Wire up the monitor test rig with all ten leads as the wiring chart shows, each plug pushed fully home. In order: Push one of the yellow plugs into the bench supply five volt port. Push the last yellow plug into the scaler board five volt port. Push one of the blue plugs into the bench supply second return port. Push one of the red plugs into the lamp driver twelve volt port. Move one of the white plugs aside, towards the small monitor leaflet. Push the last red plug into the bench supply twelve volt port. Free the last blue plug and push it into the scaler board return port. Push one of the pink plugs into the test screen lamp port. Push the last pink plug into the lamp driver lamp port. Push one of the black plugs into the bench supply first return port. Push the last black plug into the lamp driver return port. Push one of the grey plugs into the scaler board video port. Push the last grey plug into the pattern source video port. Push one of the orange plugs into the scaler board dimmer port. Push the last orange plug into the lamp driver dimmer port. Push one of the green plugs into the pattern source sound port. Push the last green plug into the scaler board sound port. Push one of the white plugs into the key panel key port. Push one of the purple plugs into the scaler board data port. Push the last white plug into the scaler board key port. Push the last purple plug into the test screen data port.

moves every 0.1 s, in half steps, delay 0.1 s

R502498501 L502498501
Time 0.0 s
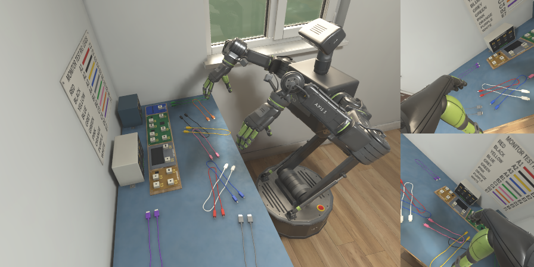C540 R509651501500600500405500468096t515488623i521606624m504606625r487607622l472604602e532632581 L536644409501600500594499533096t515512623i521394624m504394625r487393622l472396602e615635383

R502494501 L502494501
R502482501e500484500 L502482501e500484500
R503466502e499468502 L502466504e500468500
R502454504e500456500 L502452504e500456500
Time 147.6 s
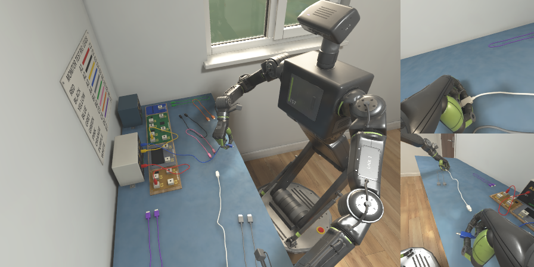C540 R518711470535590473439500421001t515534607i519556610m507545563r490543556l478541551e553680568 L512727311484594530589500547004t519467606i518440607m506455563r490457556l478458551e600660348

hold
Lt498495497
hold
hold
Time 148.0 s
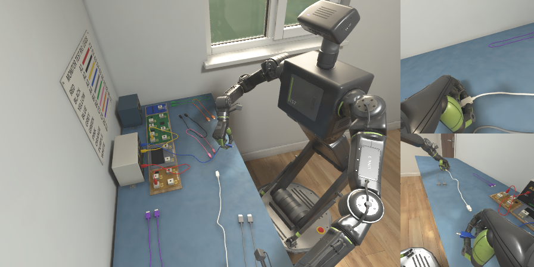C540 R518711470535590473439500421001t515534607i519556610m507545563r490543556l478541551e553680568 L512727311484594530588500547004t518467606i518440608m506455563r490457556l478458551e601660348

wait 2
Lt499497498i501505497
Lt500499500i500501500
Lt500502500i500499500
Lt500504502i499496500
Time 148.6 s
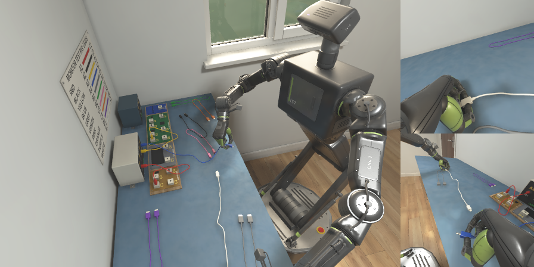C540 R518711470535590473439500421001t515534607i519556610m507545563r490543556l478541551e553680568 L512727311484594530588500547004t518467606i518440608m506455563r490457556l478458551e600660348

Lt499507500i499492500m500500501r500500501l500500501
Lt499509501i499491500m500501505r500502503l501502503
Lt499509501i500495500m500502507r500501503l501503504
Li500498500m500501507r500502506l500501504
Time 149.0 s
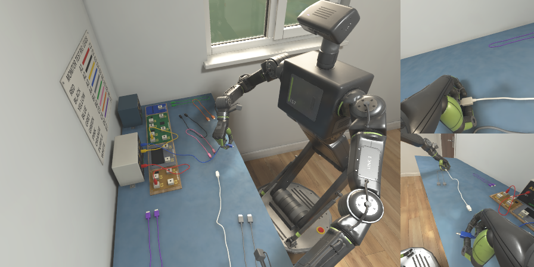C540 R518711470535590473439500421001t515534607i519556610m507545563r490543556l478541551e553680568 L511727311484594531588500547016t518475606i517431608m506457568r490458559l478460554e600660348

Lm500500507r500502506l501501505
Lt499499500i500502500m500499504r500501505
Lt500495499i501505498m500499499r500500501l501500501
Lt500491498i501508497m500500497r500500497l500500497
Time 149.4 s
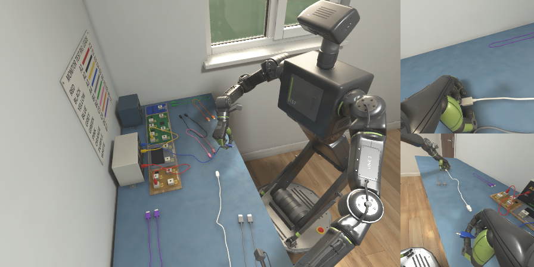C540 R518711470535590473439500421001t515534607i519556610m507545563r490543556l478541551e553680568 L512727311484594531588500547016t518476606i518433607m506456573r490460565l479461558e600660348

L502498501t499499500i499498500m500500501r500500501l500500501
Lt499502501i499496502m500500502
Lt499504502m500500502r500500502l500500502
R495496507 L503490502t500504502m500500501r500500501l500500501
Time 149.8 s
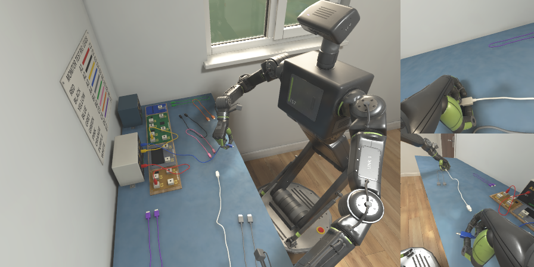C540 R518711470535590473439500421001t515534607i519556610m507545563r490543556l478541551e553680568 L511727311484594531588500547014t517473606i517432608m506456574r490460566l479461559e600660348

R481492523501498506500 L507470500
R464490543502498511500 L518448506503502500500t500501500
R448486563503496517500 L544430524511512498500
R435482574504494522500 L570428543524526497500t500499499
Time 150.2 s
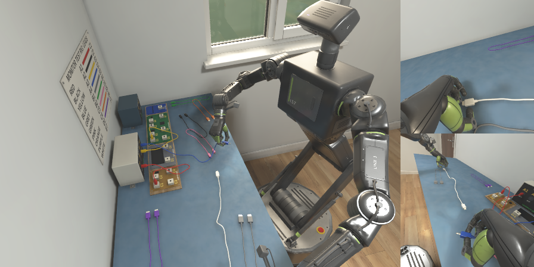C540 R510709479529592475440497420001t515534607i519556610m507545563r490543556l478541551e553673573 L516718313486593534590498543016t517475607i517432608m506456574r490460566l478461560e609656343

R431480581506492526500e502454531 L582434551537538499500
R429480582508490530500 L581444552548548502500
R428480581509490536500t501513493 L577450550554550507500
R427480578512488538500t502514492i503485490 L576452552556546510500
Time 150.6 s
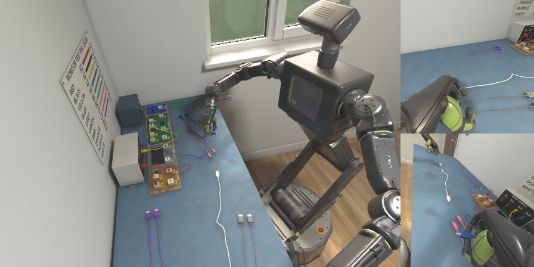C540 R496706494512597480447489416001t515534607i519556610m507545563r490543556l478541551e554666579 L532706323498581559598490516016t517475606i517432608m506456574r490460566l478461560e616654341

R425482574514488539500 L581450555557542513500
R421482569514486542500t501516491i503484488 L583450556550534513500e523508499
R415484557516486543500t501513493i503486490r499500499 L577456550535522510500e556502493
R407484542516486543500i503486491 L560464540521512505500
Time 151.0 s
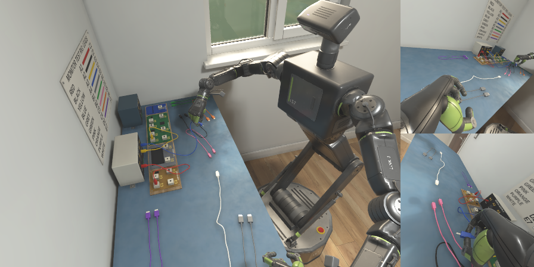C540 R478702509484598489459483410001t515534607i519556609m507545563r490543556l478541551e555662581 L549695335512555583599498487016t517475606i517432608m506456574r490460566l478461560e618656341

R401486525517486542500 L533478523
R395488514520488541500t502515491i503484489
R392490507520488541500t502518490i504482487
R394490501519490538500t503520488i505480485
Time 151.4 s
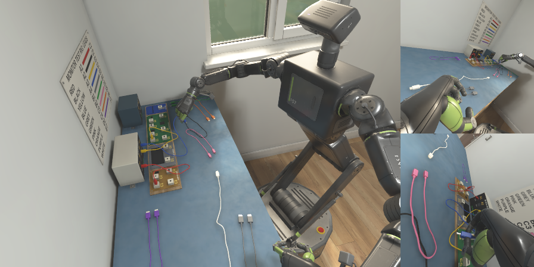C540 R455699515455589499473485405001t515534607i518556610m507545563r490543555l478541551e547661578 L555691339514550585599500484016t517475606i517432608m506456574r490460566l478461560e627655340

R395490499518490537500t504522486i505478483
R394492501519490536500t504524484i505476481
R392500500517492532500i506476480
R397514496516494526500
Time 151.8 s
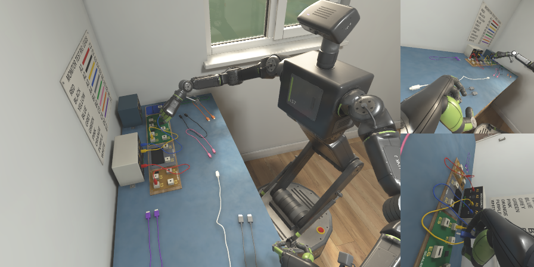C540 R427697517432573507483494402001t515535607i519556610m507545563r490543555l478541551e532668563 L555691339514550585599500484016t517475606i517432608m506456574r490460566l478461560e627655340

R415540491514496522500i505476480
R434558490510496517500
R457560492505498511500
R477548491
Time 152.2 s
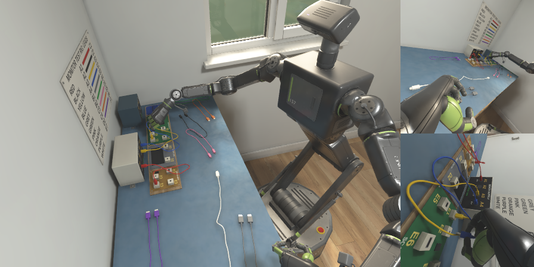C540 R411707516423563510486499401001t515535607i519556610m507545563r490543555l478541551e523672547 L555692339514550585599500484016t517475606i517432608m506456574r490460566l478461560e627655340

R492526494502500501500t506525483i505477481
Rt505521487i504480485m500500499r500501500l500501500
Rt504517490i503484489r500501499l500501499
Rt503513493i502487492
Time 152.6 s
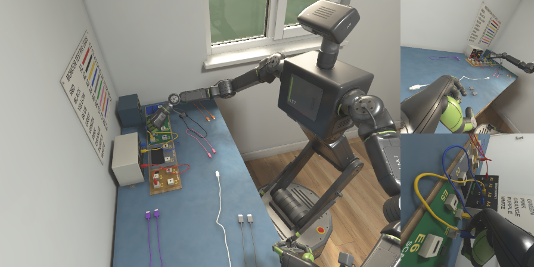C540 R410710515423563511486500401001t515535607i519556610m507545562r490543555l478542550e522673544 L555691339514550586599500484016t517475606i517432608m506456574r490460566l478461560e627655340

hold
Rl500500501
hold
hold
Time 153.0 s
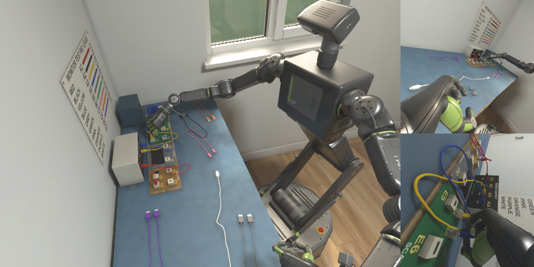C540 R410710515423563511486500401001t517534607i521556610m507545562r490544555l477542550e522673544 L555692339514550586599500484016t517475606i517432608m506456574r490460566l478461560e627655340

R502498501496500509500
R500498503494500518500
R499498504493500524500
R499496504493500527500m500500501r500500501
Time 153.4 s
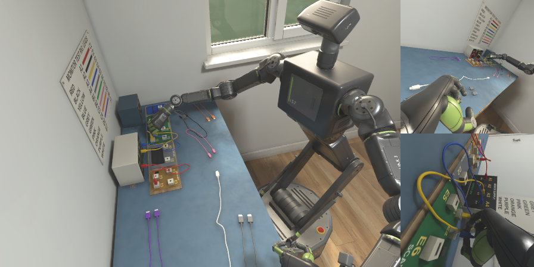C540 R409710515417555509487495401001t517534607i521556610m507545562r490544555l477542551e525677544 L555692339514550586599500484016t517475606i517432608m506456574r490460566l478461560e627655340

R500496503493500524500
R499496502494502518500
R499498502497502510500
hold
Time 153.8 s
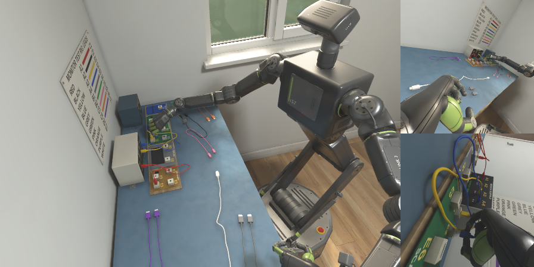C540 R409709515410544507487490401001t517534607i521556610m507545563r490544556l477542551e528681542 L555692339514550586599500484016t517475606i517432608m506456574r490460566l478461560e627655340

hold
R502500501
R502502501t502512494i500489493
R502506501t502511494
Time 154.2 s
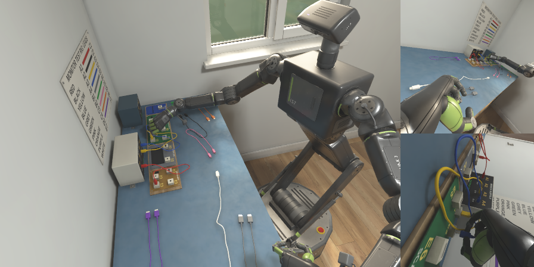C540 R409710515410543507487490401001t517534607i521556610m507545563r490544556l477542551e528681542 L555692339514550586599500484016t517475606i517432608m506456574r490460566l478461560e627655340

R502508501t502510495i499490494
Rt502512494i497490493
Rt502513493i497488492
Rt502515492i499487491
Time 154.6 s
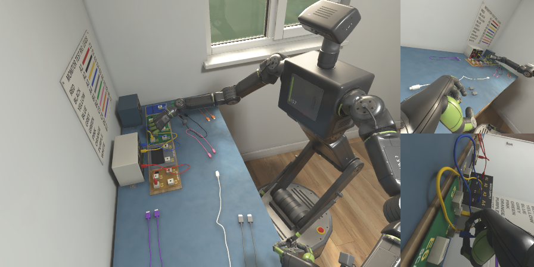C540 R409710516410543507487489401001t517534607i522556609m507545563r490544556l477542551e528681541 L555692339514550586599500484016t517475606i517432608m506456574r490460566l478461560e627655340

Rt503516491i500485490
Rt503517490i502484489
Rt504518490i504483488
hold
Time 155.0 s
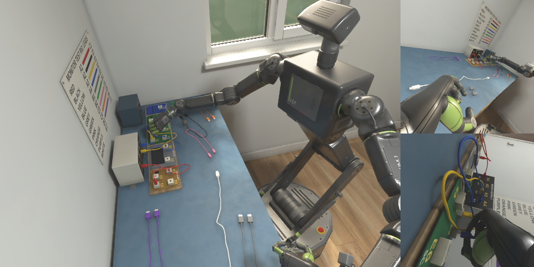C540 R409711515410543507487490401001t516534607i518556610m507545563r490544556l477542551e528682541 L555692339514550586599500484016t517475606i517432608m506456574r490460566l478461560e627655340

Rt504517490
Rt503516491i503485490
Rt503514492i503486491
Rt503516492i503485490
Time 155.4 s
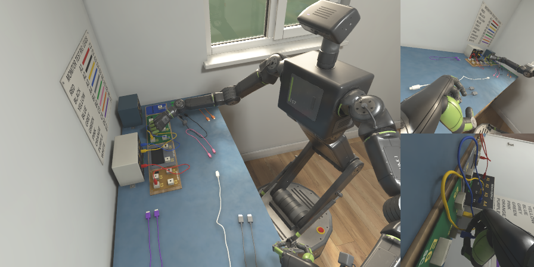C540 R409711515410543507487490401001t516535607i519556610m507545563r490544556l477542551e528682541 L555692339514550586599500484016t517475606i517432608m506456574r490460566l478461560e627655340

Rt504517491i504484489
Rt504517490
hold
R502500501
R502502501
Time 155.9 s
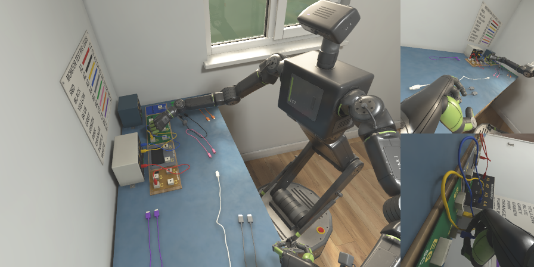C540 R409711515410543507487490401001t516534607i518556610m507545563r490544556l477542551e528682541 L555692339514550586599500484016t517475606i517432608m506456574r490460566l478461560e627655340

hold
hold
R502506504t504520488i504481486l501499500
R504512505t505524484i506477482
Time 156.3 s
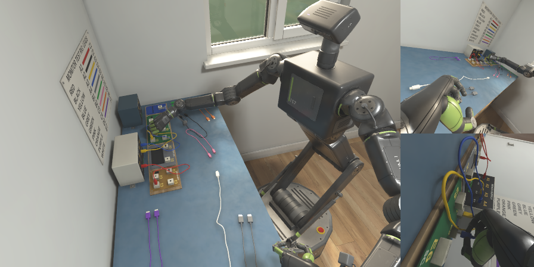C540 R409711515410543507487490401001t516534607i518556610m507545563r490544556l477542551e528682541 L555692339514550586599500484016t517475606i517432608m506456574r490460566l478461560e627655340

R504516505498500499500t505525483i506477481
R503518502498500499500i506476481
R503520502
R505522503498500499500
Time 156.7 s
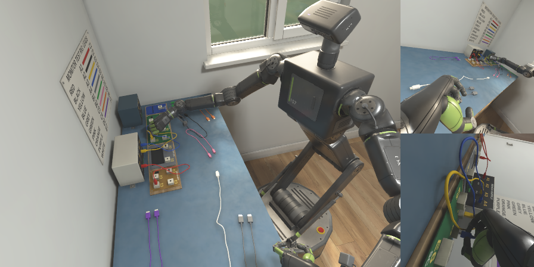C540 R409712515410542507487488402001t515535607i518557610m507545563r490544556l478541551e528682540 L555692339514550586599500484016t517475606i517432608m506456574r490460566l478461560e627655340

R505524503
R503526502
hold
hold
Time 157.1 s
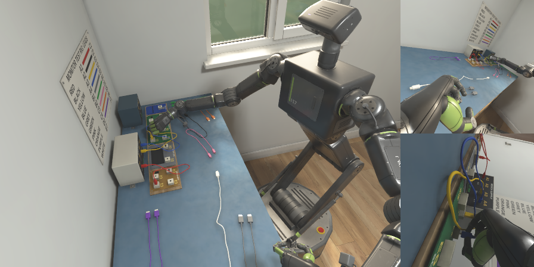C540 R409712516410542506487486402001t514535607i518557610m507545563r490544556l478541551e528682539 L555692339514550586599500484016t517475606i517432608m506456574r490460566l478461560e627655340

R503522502503498495500
R503520502505500493500
R506522502504500498500
R508522503503500502500
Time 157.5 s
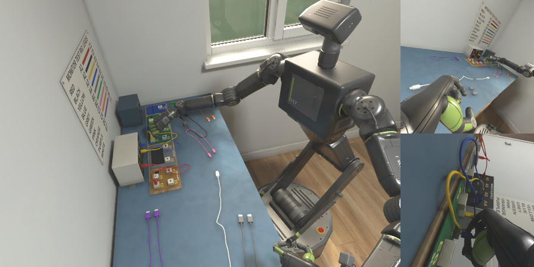C540 R409712515410544506487487402001t514535607i518557610m507545563r490544556l478541551e527682539 L555692339514550586599500484016t517475606i517432608m506456574r490460566l478461560e627655340

R509522504
R509522504
hold
R503522502
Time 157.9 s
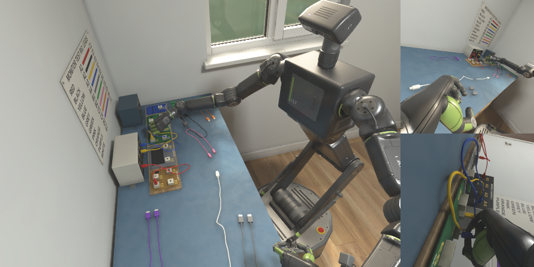C540 R409712516410542506487487402001t514535606i518557610m507545563r490544556l478541551e528683539 L555692339514550586599500484016t517475606i517432608m506456574r490460566l478461560e627655340

hold
hold
hold
R502522501503498492500
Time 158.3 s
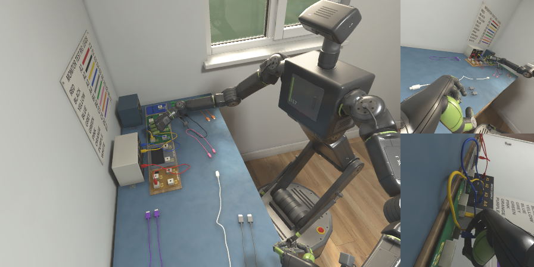C540 R409712516410542506487487402001t514535606i518557610m507545563r490544556l478541551e528683539 L555692339514550586599500484016t517475606i517432608m506456574r490460566l478461560e627655340

R498522499501498488500
R500522500502500497500
R504522501504500505500
R509522501504500505500
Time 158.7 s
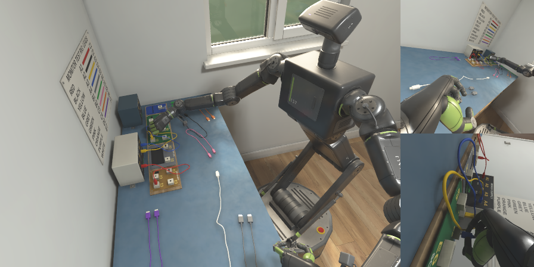C540 R409713516411545506487486402001t514535606i518557610m507545563r490544556l478541551e527682539 L555691339514550586599500484016t517475606i517432608m506456574r490460566l478461560e627655340

R509520504503500502500
R508522503
R504522501
hold
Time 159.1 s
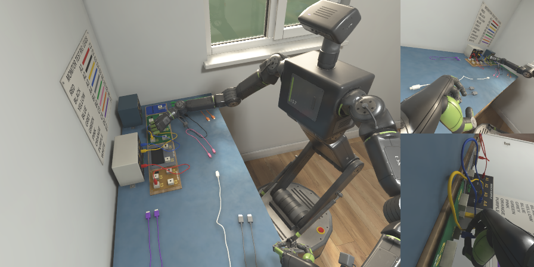C540 R409713516410542506487485402001t514535607i518557610m507545563r490544556l478541551e528683539 L555692339514550586599500484016t517475606i517432608m506456574r490460566l478461560e627655340

hold
hold
R500522500504498491500
R497522498504498483500
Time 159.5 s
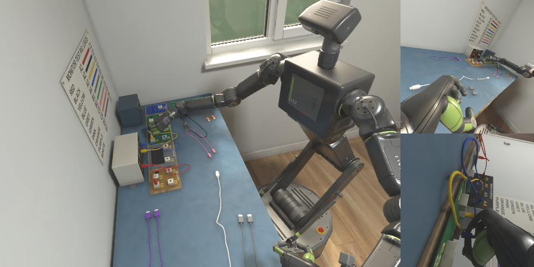C540 R409713516410543506487485402001t514535607i518557610m507545563r490544556l478541551e528683539 L555692339514550586599500484016t517475606i517432608m506456574r490460566l478461560e626655340

R500524497506500495500
R504524498506500509500
R509524501505500511500
R510524503
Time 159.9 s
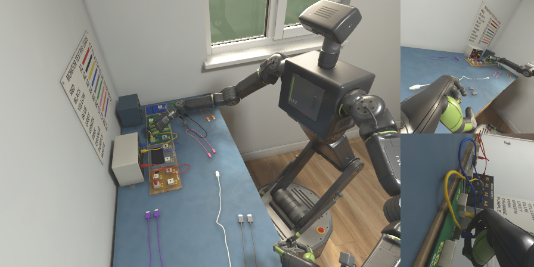C540 R409713516410544505487485402001t514535607i518557610m507545563r490544556l478541551e528683539 L555691339514550586599500484016t517475606i517432608m506456574r490460566l478461560e626655340

R507524500
R503524500
hold
hold
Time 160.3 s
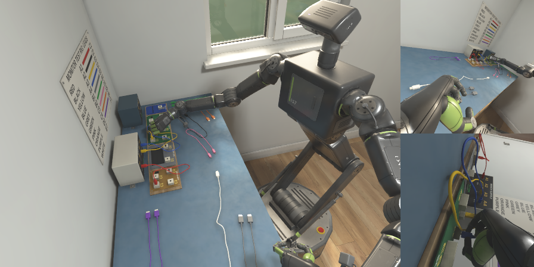C540 R409713516410543505487485402001t514535607i518557610m507545563r490544556l478541551e528683538 L555692339514550586599500484016t517475606i517432608m506456574r490460566l478461560e626655340

hold
R503516500
R503508500
R503502500
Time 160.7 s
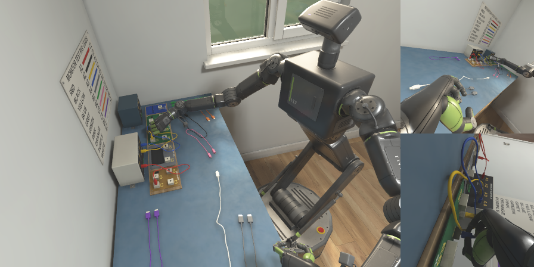C540 R409713516410543505487485402001t514535607i518557610m507545563r490544556l478541551e528683539 L555692339514550586599500484016t517475606i517432608m506456574r490460566l478461560e627655340

R502500501
hold
hold
R502498501500500500500
hold
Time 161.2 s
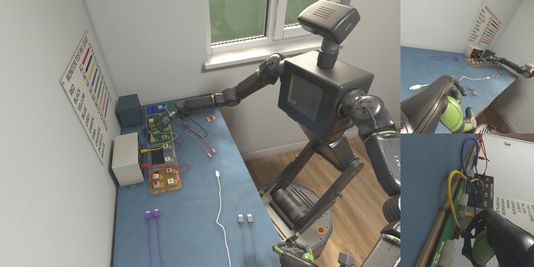C540 R409713516410543506487486402001t515535607i518557610m507545563r490544556l478541551e528683540 L555692339514550586599500484016t517475606i517432608m506456574r490460566l478461560e627655340

hold
hold
Rt506524485i506477482
Rt505515491i504485488m500499504r500498503l501499502
Rt504503497i501499495m500500507r500496505l501498506
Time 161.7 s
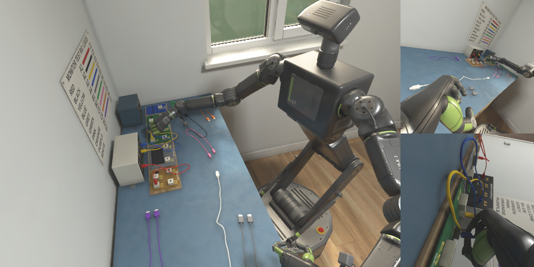C540 R409713516410544505487486402001t515535607i518557610m507545563r490543556l478541551e528683540 L555691339514550586599500484016t517475606i517432608m506456574r490460566l478461560e627655340

Rt503496501i500506498m500499509r500498508
Rt502495501i499507498m500499507r500499506
Rt501495502i499506500r500500504l500500502
Rt500498500i499505500m500500502r500500502l500500502
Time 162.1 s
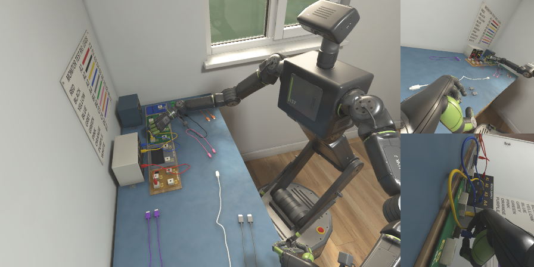C540 R409713516410544506487486402006t518531607i518561607m507543573r490540564l479539557e528683540 L555691339514550585599500484016t517475606i517432608m506456574r490460566l478461560e627655340

Rt500500499r500500502
Rr500500501
Rl501500501
hold
